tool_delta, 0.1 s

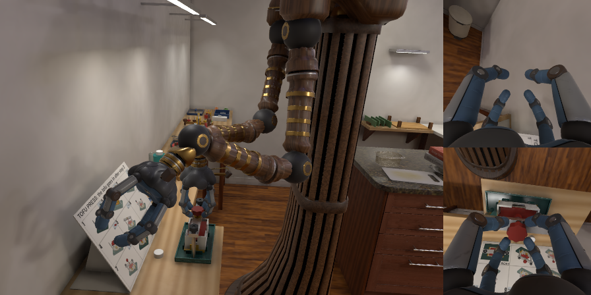R -66 606 1040, 0 100 0, -66 0 -75, 53, tips 0 -37 178, 36 0 179, 0 36 179, -36 0 178. L -217 401 587, -56 54 -62, -26 -83 -49, 54, tips 0 37 178, 37 0 179, 0 -37 179, -37 0 178. Base. Camera 1659, 1 33 95, 100 -4 0

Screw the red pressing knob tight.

R500500500500501451501t500500500m500500500r500500500 L500500500500500500501t500499500i499499500m500500500r501501500 B500500500
